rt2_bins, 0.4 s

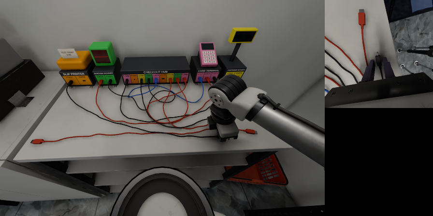R 475 -220 19, 1 -29 -96, -100 -2 0, 23. Base. Head 0 49. Camera 248 0 429, 66 0 -75, 0 -100 0

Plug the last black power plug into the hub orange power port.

0 128 128 128 128 128 128 254 128 128 128 128 128
